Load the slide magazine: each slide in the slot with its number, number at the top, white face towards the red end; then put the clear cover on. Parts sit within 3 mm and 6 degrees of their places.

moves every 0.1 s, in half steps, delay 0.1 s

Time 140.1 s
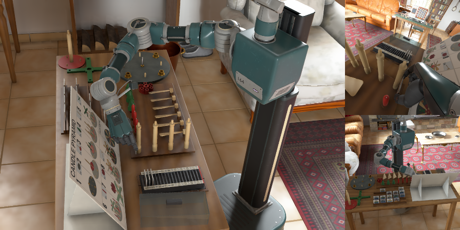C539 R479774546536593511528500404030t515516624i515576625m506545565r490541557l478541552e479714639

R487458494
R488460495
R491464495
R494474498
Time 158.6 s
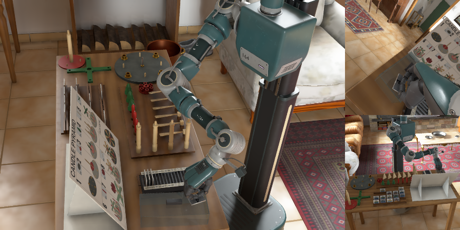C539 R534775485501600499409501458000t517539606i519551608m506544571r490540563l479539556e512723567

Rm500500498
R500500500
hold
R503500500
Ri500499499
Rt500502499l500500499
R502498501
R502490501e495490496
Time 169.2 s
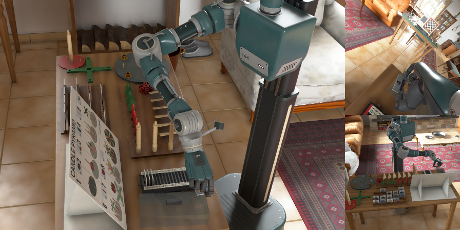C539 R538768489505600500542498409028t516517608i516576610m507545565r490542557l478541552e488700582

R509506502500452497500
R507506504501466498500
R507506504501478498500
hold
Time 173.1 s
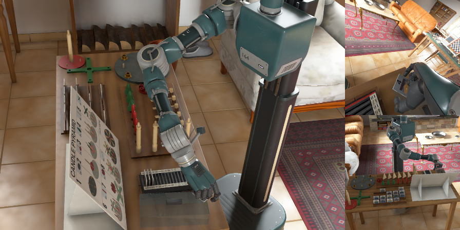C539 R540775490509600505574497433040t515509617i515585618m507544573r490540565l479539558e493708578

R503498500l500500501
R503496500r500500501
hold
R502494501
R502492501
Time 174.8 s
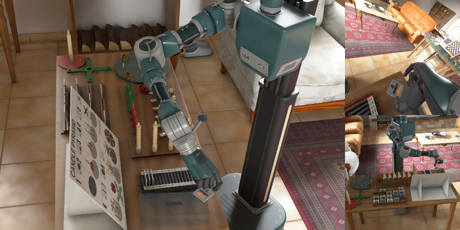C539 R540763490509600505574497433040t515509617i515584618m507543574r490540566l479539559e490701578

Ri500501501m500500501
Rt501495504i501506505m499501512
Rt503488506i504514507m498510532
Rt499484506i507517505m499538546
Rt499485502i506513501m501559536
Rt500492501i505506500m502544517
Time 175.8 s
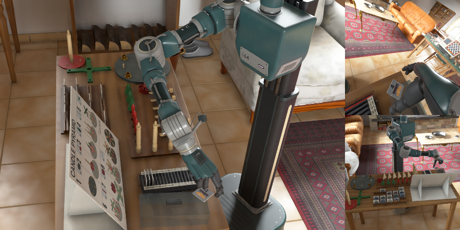C539 R540763490509600505574497433096t515488623i524606624m506603625r490540566l479539559e490701578

R509490505503494505500t500514501i500488501m500489499
R514486509505490509500t500516501i500486501m500489500
R518484512507482516500t500513500i500488500m500489500
R520486514511474522500t500513500i500489500m500488500
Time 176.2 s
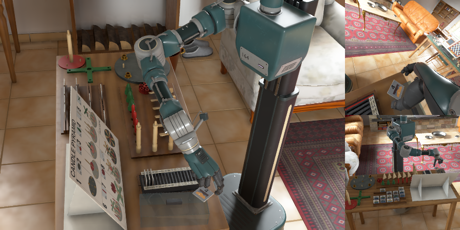C539 R541761491505600507577501436078t515501624i524594626m506595625r490540566l479539559e490699576

R521490512511468527500t500514500i500489500m500488500
R522492511511466530500t500513500i500489500m500488500e526456449
R521494512510464532500t500510500i500488500m500488500e528460453
R520496514509464533500t500509500i500488500m500488500e531478456
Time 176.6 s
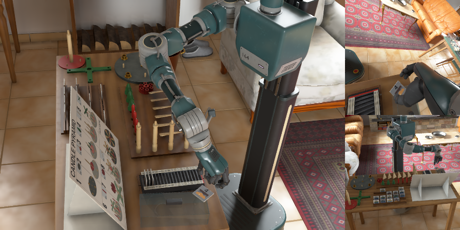C539 R544759494484598513587520455047t515518624i524579626m506580625r490540566l479539559e494691568

R518500512506464534500t500499500i500498500m500499500e531504466
R518502512505464535500t500505499i499497499m500497499r500500498l500500499e530520473
R520502514503464534500t500501500i500497500m500496500r499500500l501500500e529526477
R519504515500464534500t500503500m500495500e529526477
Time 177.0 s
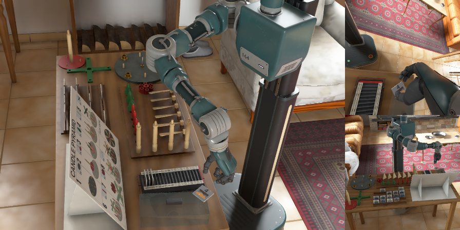C539 R546759496458590510588543479033t515523624i524571625m506572625r490540566l479539559e500690561

R517504514500464534500t500499500i500501500m500501500r500500501l500500501e528530482
R514506514498464534500t500505499i500498499m500499499r500500499l500500499e526532485
R514508514495464535500t500502500i500499500m500498500r501500500l500500501e525536489
R513508516493464533500t500502500i500497500m500498500r500500499l501500500e521536494
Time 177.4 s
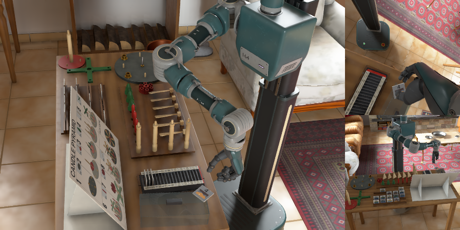C539 R549759499437577495578563501028t515526624i524568625m506569625r490540566l479539559e506696557

R513508516493464533500t500504499i500496499m500497499r500500497l500500498e520538498
R511512515490464534500t500499500i500501500m500500501r500500499l500500499e516540503
R510514513489464532500i500502501m500500501r500500501l500500501e514544509
R509514515487462531500i500502501e510544513
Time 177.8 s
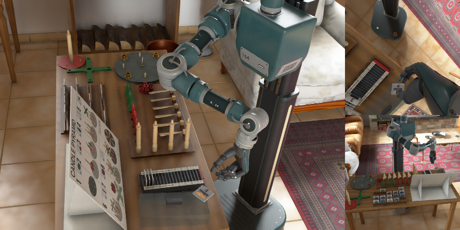C539 R550760500425560473558580514020t516530623i524564625m506566625r490540564l479539558e510704556

R507516514486462530500e506544518
R505520512483464530500r500500501e502544523
R504524511481464529500e499546530
R501526508481466526500e495544535
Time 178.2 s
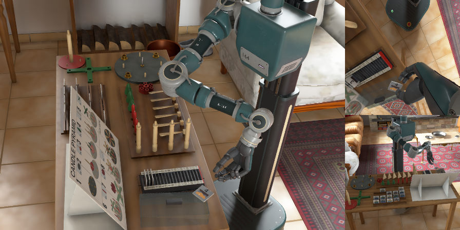C539 R551763502424539447535592517025t515527624i524567626m506567626r490540566l479539560e511713560

R497532503483472520500e495540535
R494534498487478515500e495534532
R494530495e500528526
R494520495497496503500e502524520
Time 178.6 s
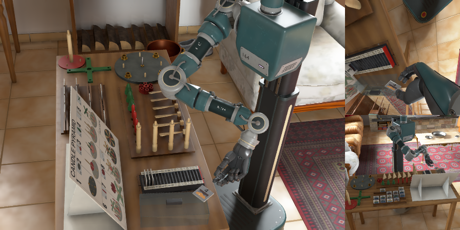C539 R551769502433520429518598511025t515527624i524567626m506567626r490540566l479539560e510722567

R498510496e503520515
R500504500e503518513
Re504516511
R502500501
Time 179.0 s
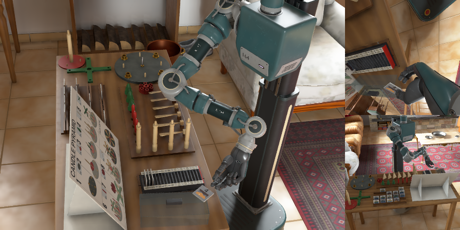C539 R550771501434518427517598510025t515527624i524567626m506567626r490540566l479539560e511726570

hold
hold
hold
R493506489i500498500m500498500e504516514
R485512480t500503501i500494500m500495500e509528523
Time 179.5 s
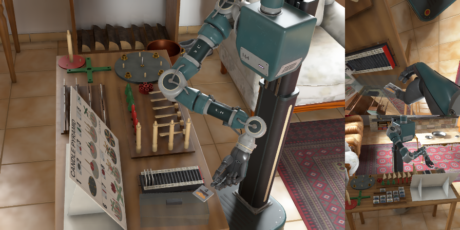C539 R550771501434518427517598510025t515527624i524567626m506567626r490540566l479539560e511727571

R481512479500502500500i500494500m500495500e511530525
R483508480t500504501i500494500m500494500e508524519
R484506484t500506500i500494500m500494500e504512511
R487504487t500506500i500494500m500494500e499502504
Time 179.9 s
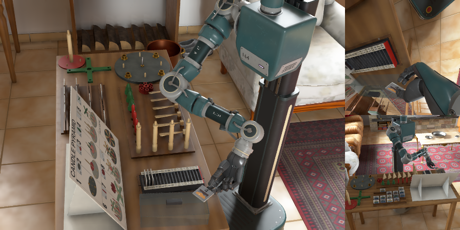C539 R546773496433518428517598509016t515530625i524560626m506561626r490540566l479539560e513733575

R492500491t500507499i500493499m500494499
R498500496t500506499i500494499m500494499
Rt500506500m500495500
Rt500502500i499499500m500500499
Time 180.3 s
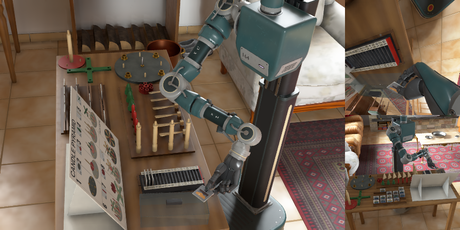C539 R544774494433518428517598509001t515537625i524553625m506554625r490540566l479539560e513733576

Rt500506498i499498499m500499499r500500498l500500498
Rt501509496i499496498m500497497r500500497
Rt501508497i499496498r500500497l501500497
Rt501508497i499494498m500495498r500500497
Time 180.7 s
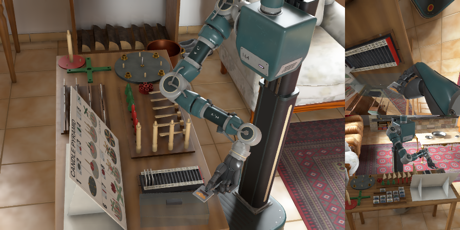C539 R544774494433518428517598509000t515538624i524552625m506554625r490540564l479539558e513733576

R500496500r500500497l501501497
R500492500r500500497
R502484501i498496499r500500497l500500498
R502476501t501509498r500500497l500500498
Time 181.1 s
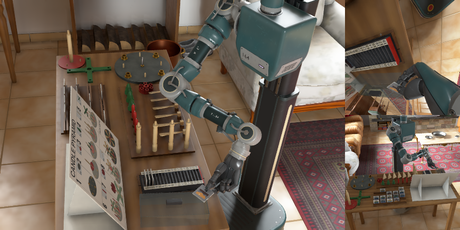C539 R544773494433518428517598509000t515538624i524551625m507553625r490540561l479540555e513733576

R503466500
R501462498t501509497i499495498r500501498l500501498
R503468500
R502478501
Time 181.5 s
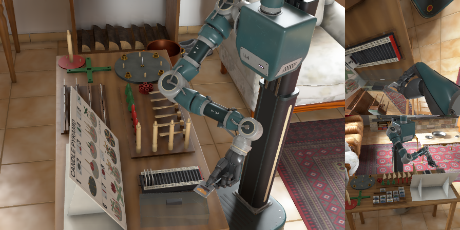C539 R544767494433518428517598509000t515538625i523552626m507552625r491540558l479540553e512731574

R503488500r499501499l500501499
hold
hold
R502498501r500502499
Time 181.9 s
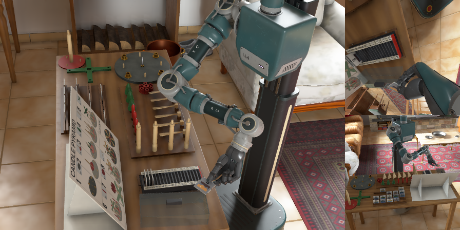C539 R544764494433518428517598509000t515538624i524551625m507552625r490541557l478542551e512730574

hold
hold
R496486502503502497500
R490472502505504494500
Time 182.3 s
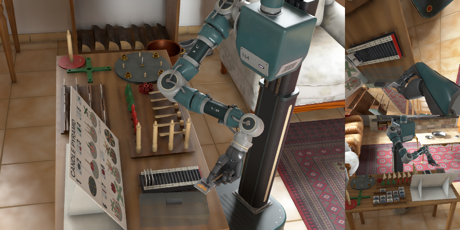C539 R544764494433518428517598509000t515538624i524551625m507552625r490543556l478542551e512730574

R478458505513508485500
R467452509520512473500
R457452511526518462500
R451458512530520457500e473472504
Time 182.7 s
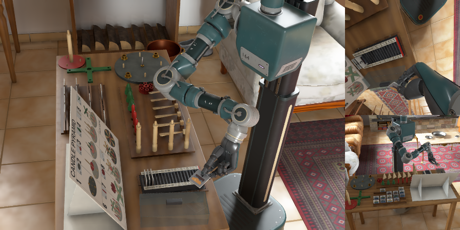C539 R538756496433536435532593518000t515538624i524551625m507552625r490543556l478542551e508727574

R449464512533522454500e459450500
R446468512531522453500e448430501
R446474512528522453500e445426507
R446478512527522452500e449426512
